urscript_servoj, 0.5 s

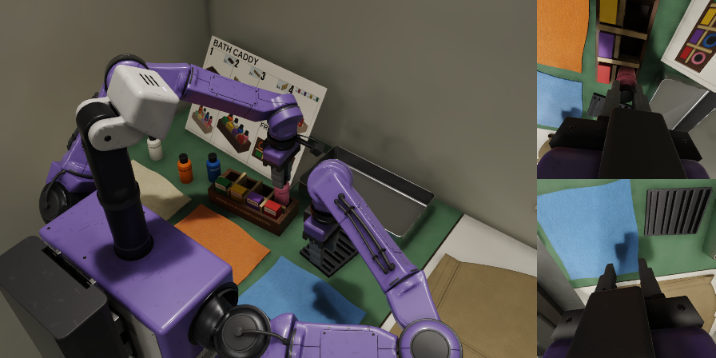R joints 111 65 93 131 -25 -125 21, 357 -206 162, 0 0 -100, 100 1 0, 39. L joints 142 0 40 87 132 76 -60, 497 15 134, 1 0 -100, 99 10 1, 23. Torso joints 611. Base. Camera -251 -552 1062, 55 45 -70, 63 -78 0
servoj([1.9306, 1.1430, 1.6216, 2.2869, -0.4371, -2.1891, 0.3728]) # right
rq_move(149) # right
servoj([2.4838, 0.0050, 0.6985, 1.5240, 2.3068, 1.3233, -1.0452]) # left
rq_move(193) # left
set_torso([0.611])
set_base([0.000, 0.000, 0.0000])

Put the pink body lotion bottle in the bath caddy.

servoj([2.4633, 0.0047, 0.6946, 1.5406, 2.3019, 1.2846, -1.0191]) # left
rq_move(217) # left
set_base([0.000, 0.000, 0.0003])
